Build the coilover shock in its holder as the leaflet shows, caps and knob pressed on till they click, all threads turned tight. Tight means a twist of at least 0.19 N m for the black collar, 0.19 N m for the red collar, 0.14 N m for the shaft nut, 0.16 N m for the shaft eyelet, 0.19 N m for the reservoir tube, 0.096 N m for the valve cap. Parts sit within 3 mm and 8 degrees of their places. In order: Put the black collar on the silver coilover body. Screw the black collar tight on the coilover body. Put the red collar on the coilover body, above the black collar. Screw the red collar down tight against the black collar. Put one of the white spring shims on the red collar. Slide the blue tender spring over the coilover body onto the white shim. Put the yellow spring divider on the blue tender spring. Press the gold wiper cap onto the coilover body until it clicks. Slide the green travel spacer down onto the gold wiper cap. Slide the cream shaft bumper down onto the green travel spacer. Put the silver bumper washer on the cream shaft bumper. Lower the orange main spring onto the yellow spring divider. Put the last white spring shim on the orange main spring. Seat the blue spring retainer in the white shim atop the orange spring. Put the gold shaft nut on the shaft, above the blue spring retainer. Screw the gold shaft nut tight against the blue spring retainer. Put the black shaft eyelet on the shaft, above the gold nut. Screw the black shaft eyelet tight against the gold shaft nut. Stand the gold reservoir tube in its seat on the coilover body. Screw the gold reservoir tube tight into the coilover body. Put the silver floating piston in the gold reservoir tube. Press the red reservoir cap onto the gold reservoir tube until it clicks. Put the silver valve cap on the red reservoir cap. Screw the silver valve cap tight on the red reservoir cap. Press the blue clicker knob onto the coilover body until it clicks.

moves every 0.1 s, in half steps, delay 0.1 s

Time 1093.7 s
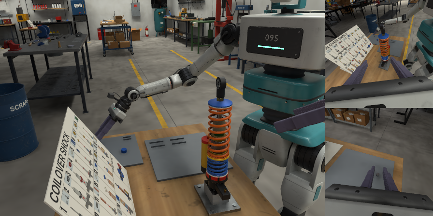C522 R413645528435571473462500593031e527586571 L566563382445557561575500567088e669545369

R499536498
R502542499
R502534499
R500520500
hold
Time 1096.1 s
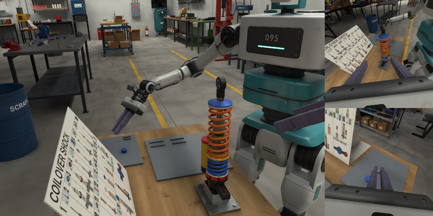C522 R444632512445564446430500571012e540576594 L566563382445557561575500567088e669545369

R605450429498444501500e490450531
R602448424500440500500e481464511
R600448420499436498500
R599446419502432499500
R600446420503432498500
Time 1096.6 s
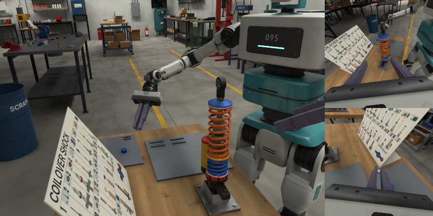C522 R472618492481564425403500524012e534568596 L566563382445557561575500567088e670545369

R600448425504432500500
R602450428503430501500
R603450430503430501500
R606452431505430502500
R605454434505432502500
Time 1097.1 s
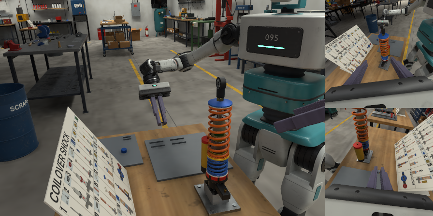C522 R503603471533568435411500455012e520572577 L566563382445557561575500567088e669545369

R606462435504438502500
R604472436502448503500
R595486441501466502500e485520412
R583498448500482500500e500524436
R564506459500494500500
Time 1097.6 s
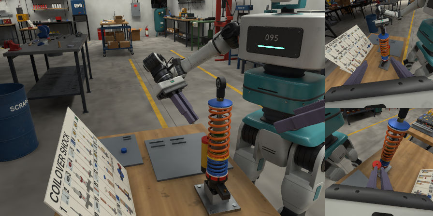C522 R530598454555571455436500423012e513578551 L566564382445557561575500567088e669545369

R543506471
R522504485
hold
hold
hold
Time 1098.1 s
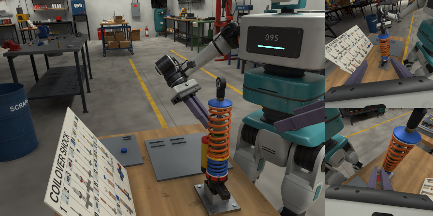C522 R535599450555571455436500423012e513579548 L566563382445557561575500567088e669545369

R500500500
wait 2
R500520500
R500538500
R500538500
R500526500
R500514500
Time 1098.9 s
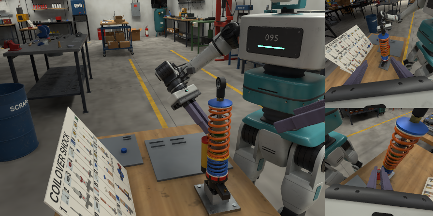C522 R536605450555571455436500423012e515582550 L566563382445557561575500567088e670545369

hold
hold
R500508500
R500512500
R500512500
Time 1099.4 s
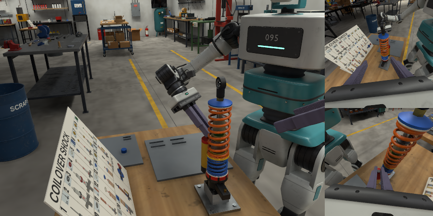C522 R536608450555571455436500423012e516582550 L566563382445557561575500567088e670545369

hold
hold
hold
R500500500500510500500
R498502501500524500500
R497504499500538500500
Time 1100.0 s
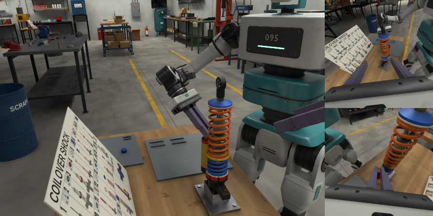C522 R536608450552571452432500427012e517583553 L566563382445557561575500567088e670545369

R497504499500546500500
R496504500502548499500
R496504500502548499500
R496504500502552499500e530516529
R496504500502550499500
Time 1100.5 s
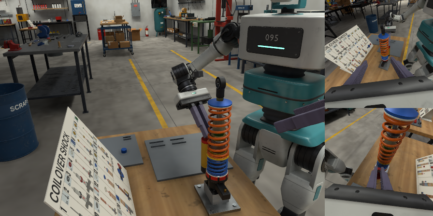C522 R535608450526570434407499463012e524585566 L566563382445557561575500567088e670545369

R498504501502530499500
R500504500502510499500
hold
hold
R500504500502500499510
R500504500502500499505
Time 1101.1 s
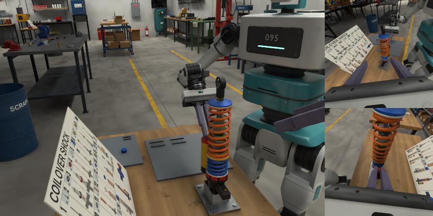C522 R534608449513570430402500482012e526587567 L566563382445557561575500567088e669545369

hold
hold
hold
hold
R501500502497498499500
R501498502482490496500
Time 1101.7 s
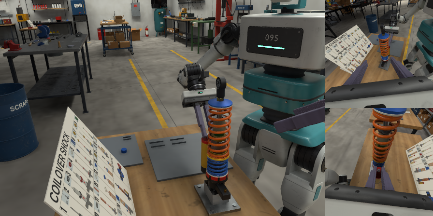C522 R534609450513570430402500481017e527587567 L566563382445557561575500567088e670545369

R504498502467482491500
R502498503458476487500
R499498503453476485500
R497498502457478485500
R497496502465482488500
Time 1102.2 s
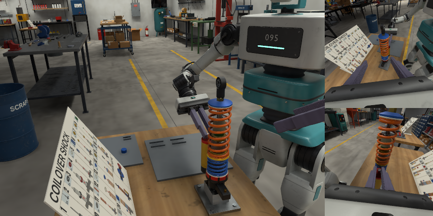C522 R535608450533542416407501464017e534586579 L566563382445557561575500567088e670545369

R500496500476488491500
R503498501489494497500
hold
hold
R500500500
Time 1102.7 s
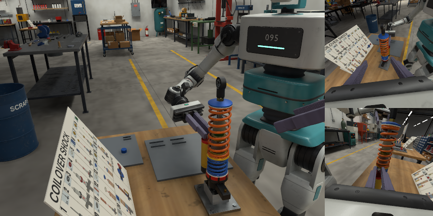C522 R534608451542528414410500456017e537589577 L566563382445557561575500567088e670545369

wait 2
R499500498
R495500496
R503500480
R516498459
R521498460
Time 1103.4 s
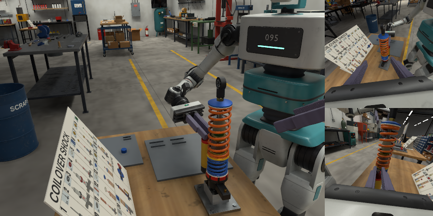C522 R536608445542527413410500456017e536591574 L566563382445557561575500567088e669545369

R518500483
R504500516
R486500545
R480500541
R482500517
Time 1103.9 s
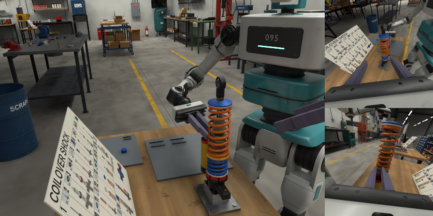C522 R535608451542528414410500456017e537589577 L566563382445557561575500567088e669545369

R495500482
R514500455
R521500460
R518500483
R504500516
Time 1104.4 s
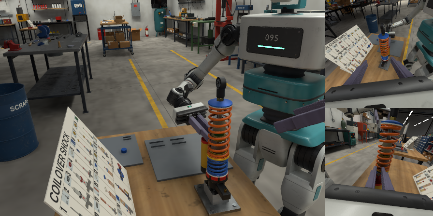C522 R538608444542528414410500456017e536592572 L566564382445557561575500567088e670545369

R488500544
R480500541
R481500515
R496500484
R514500455
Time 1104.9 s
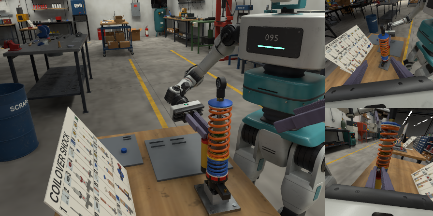C522 R534608449542528414410500456017e536590576 L566563382445557561575500567088e669545369

R521500460
R519500485
R505500518
R486500545
R479500540
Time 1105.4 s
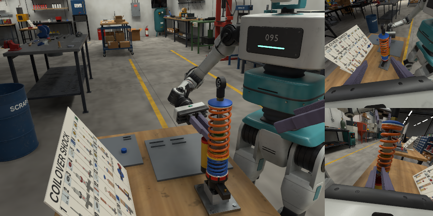C522 R536608449542528413410500457017e537590576 L566563382445557561575500567088e670545369

R482500517
R496500484
R514500455
R521500460
R517500486
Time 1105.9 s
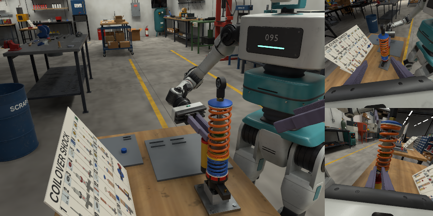C522 R537608444542528414410500456017e535591572 L566563382445557561575500567088e670545369

R505500518
R486500545
R479500540
R481500515
R495500482
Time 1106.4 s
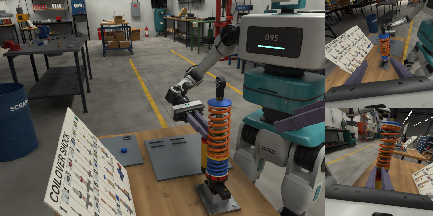C522 R534608450542528414410500456017e536589577 L566563382445557561575500567088e670545369

R514500455
R521500460
R519500485
R505500518e511500515
R486500545
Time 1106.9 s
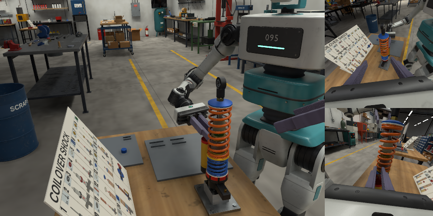C522 R538608445542528413410500457017e536591574 L566564382445557561575500567088e670545369

R479500540
R481500515
R496500484
R515498457
R521500460
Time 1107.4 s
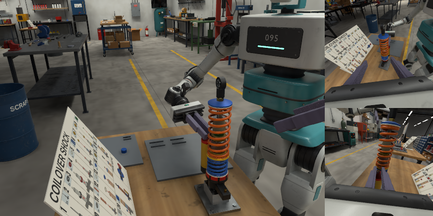C522 R536608446542528414410500456017e536591574 L566563382445557561575500567088e669545369

R519500485
R505500518
R486500545
R483500542
R492500523
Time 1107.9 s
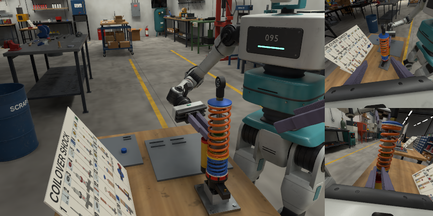C522 R535608450542528413410500457017e537589577 L566563382445557561575500567088e669545369

hold
R503500501
hold
R497500499
R491500496
R497500479
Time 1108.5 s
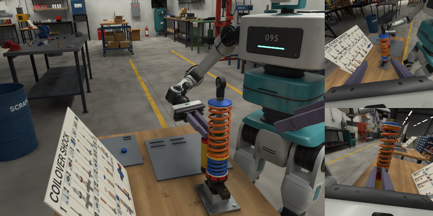C522 R534608450542528414410500456017e537589577 L566563382445557561575500567088e669545369

R514500455
R521500460
R519500485
R504500519
R486500545
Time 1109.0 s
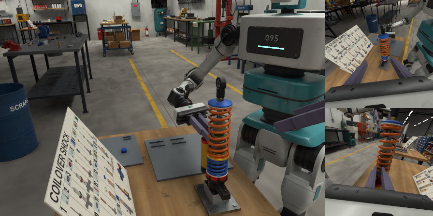C522 R538608444542528413410500456017e536591574 L566564382445557561575500567088e669545369

R479500540
R481500515
R496500484
R515500457
R521500460
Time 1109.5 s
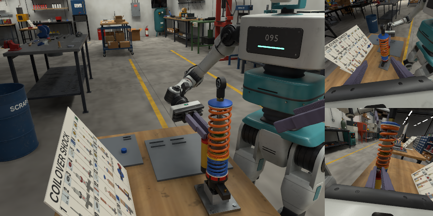C522 R535608448542528414410500456017e536591574 L566563382445557561575500567088e669545369

R519498485
R505500518
R486502545
R479500540
R482500517
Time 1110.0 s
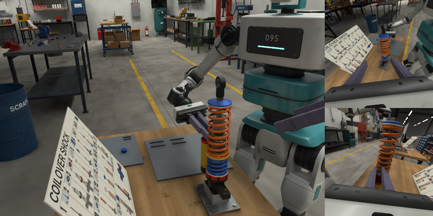C522 R536608449542528413410500456017e536589577 L566563382445557561575500567088e669545369

R494500485
R512500456
R521500460
R519498485
R505500518
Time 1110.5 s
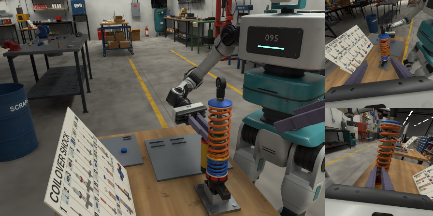C522 R537608444542528414410500456017e535591573 L566564382445557561575500567088e669545369

R485500543
R479500540
R482500517
R494500485
R512500456
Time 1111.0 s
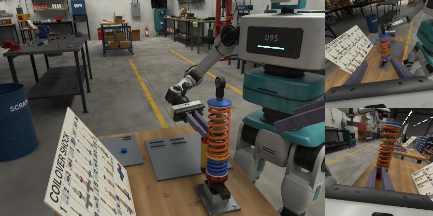C522 R534608449542528414410500456017e536589576 L566563382445557561575500567088e669545369

R521500460
R520500482
R506500515
R486500545
R478500542
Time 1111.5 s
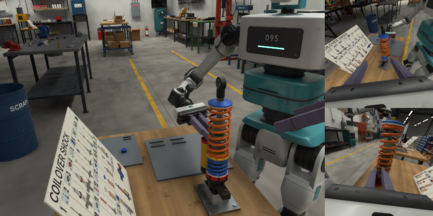C522 R536608448542528413410500457018e536589576 L566564382445557561575500567088e669545369

R482500517
R496500484
R512500456
R521500460
R518500483
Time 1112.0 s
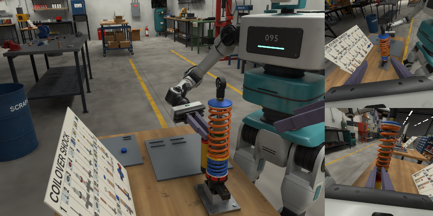C522 R536608445542528414410500456017e535591573 L566563382445557561575500567088e669545369

R504500516
R486500545
R480500541
R482500517
R496500484
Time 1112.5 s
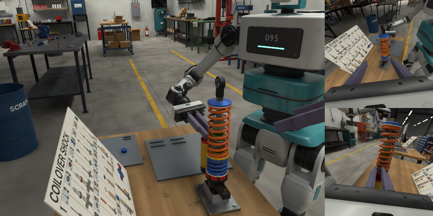C522 R535608450542528414410500456017e536588578 L566563382445557561575500567088e669545369

R514500455
R521500460
R517500486
R504500516
R486500545
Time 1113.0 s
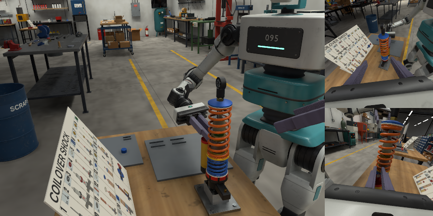C522 R538608445542528413410500456017e535590574 L566563382445557561575500567088e669545369

R484500544
R492502523
hold
hold
R501500502
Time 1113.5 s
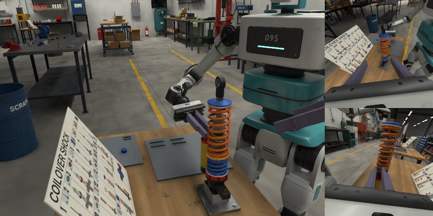C522 R535608451542528413410500457017e536588578 L566563382445557561575500567088e669545369

R498500501
R495500498
hold
hold
hold
hold
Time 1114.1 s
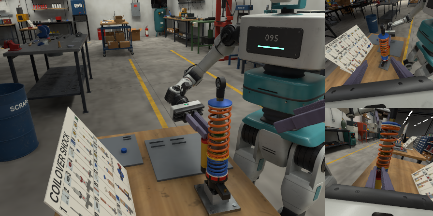C522 R535608450542528414410500456017e536588578 L566563382445557561575500567088e669545369

hold
R501502497515500505500
R502504496528500512500
R501502497528500514500
R502504499525500511500
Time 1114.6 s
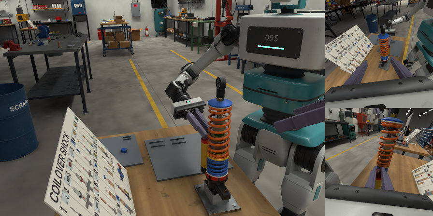C522 R535608450539546420410500456017e528583577 L566563382445557561575500567088e669545369

R500506500516500507500
R501510497
R501512497
R502516499
R501516502
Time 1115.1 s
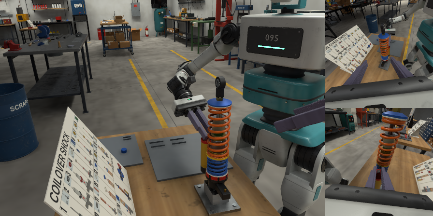C522 R535609449538549421410500456017e526582575 L566563382445557561575500567088e669545369

R499514503503500501500
R498506505
R498498505505498502500
R499496503513484506500
R500496500520468511500
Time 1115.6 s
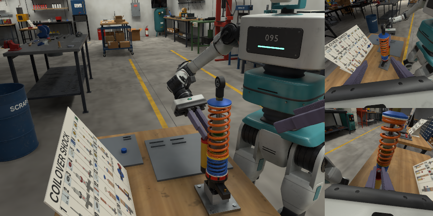C522 R535608450542555428414500449017e524581573 L566563382445557561575500567088e669545369

R502500499527456519500
R503502501531450526500
R500502504531446531500
R498504505528446533500
R500504504524446535500
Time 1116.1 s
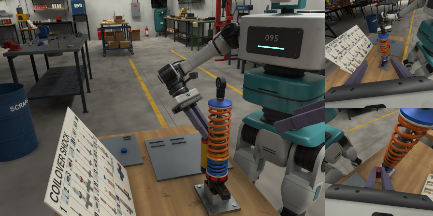C522 R535609450550579465444499417017e510575546 L566563382445557561575500567088e669545369

R500504504520448535500
R498502505512458530500
R498502505508470523483
R499502503505484513500
hold
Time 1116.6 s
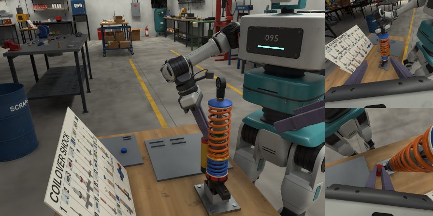C522 R535610451536593491475500403017e506568529 L566563382445557561575500567088e669545369

hold
hold
hold
R501500502500508500500
R500500500500548500500e505518534
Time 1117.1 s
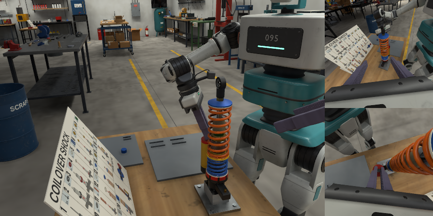C522 R535610451536593490473500404012e506568530 L566563382445557561575500567088e669545369

R499500498500592500500
R499500498500614500500
R499500498501616497500
R500500500501614497500e517528522
R498500501501606497500
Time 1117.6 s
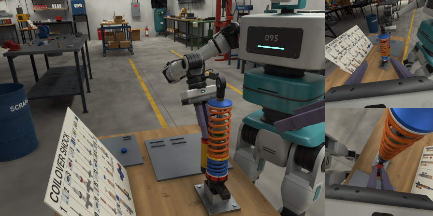C522 R534610451510593464405499470012e510575542 L566563382445557561575500567088e669545369

R500500500501570497500
hold
hold
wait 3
R502500499499500498510
R502500499499500498505
